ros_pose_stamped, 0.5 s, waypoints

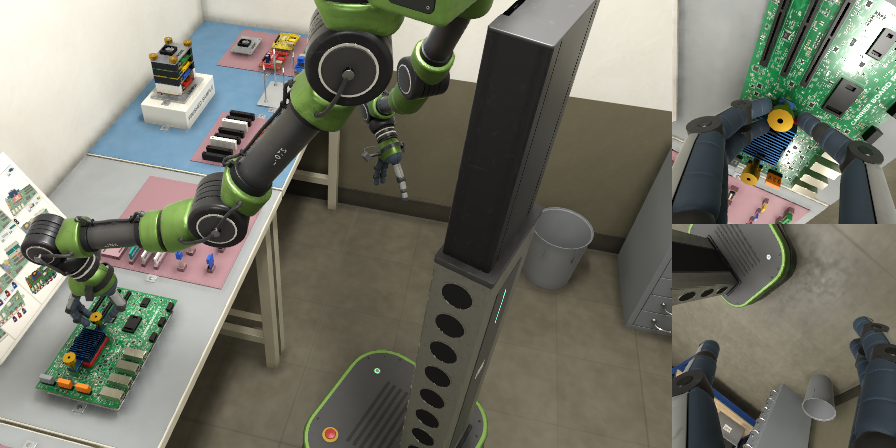R 293 -378 799, -26 18 -95, 83 -46 -31, 126, tips 0 -75 146, 12 74 147, -12 74 147. L 513 489 939, 11 11 -99, -76 -63 -16, 25, tips 0 22 145, 12 -20 147, -12 -21 147. Base. Camera -332 883 2000, 39 -60 -70, -83 -56 2
right_pose: {position: {x: 0.2933, y: -0.3776, z: 0.7995}, orientation: {x: -0.853, y: -0.497, z: 0.066, w: 0.145}}
right_gripper: {position: 0.1261}
right_thumb: {thumb_x: 0.0000, thumb_y: -0.0749, thumb_z: 0.1456}
right_index: {index_x: 0.0115, index_y: 0.0737, index_z: 0.1467}
right_middle: {middle_x: -0.0115, middle_y: 0.0737, middle_z: 0.1467}
left_pose: {position: {x: 0.5133, y: 0.4892, z: 0.9394}, orientation: {x: -0.902, y: 0.424, z: -0.028, w: 0.073}}
left_gripper: {position: 0.0255}
left_thumb: {thumb_x: 0.0000, thumb_y: 0.0221, thumb_z: 0.1451}
left_index: {index_x: 0.0115, index_y: -0.0201, index_z: 0.1468}
left_middle: {middle_x: -0.0115, middle_y: -0.0210, middle_z: 0.1466}
base: {forward: 0.0000, left: 0.0000, turn_left: 0.000}

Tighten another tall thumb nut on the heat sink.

right_index: {index_x: 0.0115, index_y: 0.0736, index_z: 0.1468}
right_middle: {middle_x: -0.0115, middle_y: 0.0736, middle_z: 0.1468}
left_pose: {position: {x: 0.5142, y: 0.4914, z: 0.9397}, orientation: {x: -0.719, y: 0.690, z: -0.050, w: 0.064}}
left_gripper: {position: 0.0023}
left_thumb: {thumb_x: 0.0000, thumb_y: 0.0177, thumb_z: 0.1459}
left_index: {index_x: 0.0115, index_y: -0.0150, index_z: 0.1471}
left_middle: {middle_x: -0.0115, middle_y: -0.0159, middle_z: 0.1467}
